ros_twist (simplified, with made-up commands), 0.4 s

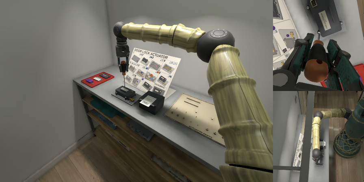R 881 -57 189, 0 -1 -100, -3 100 -1, 30. Base. Camera 138 -16 491, 82 -14 -55, -17 -98 0

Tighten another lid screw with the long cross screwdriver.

twist: {linear: {x: -0.012, y: 0.009, z: -0.005}, angular: {x: 0.01, y: 0.00, z: -1.65}}
gripper: {position: 0.000}
cmd_vel: {linear: {x: 0.000, y: 0.000}, angular: {z: 0.000}}
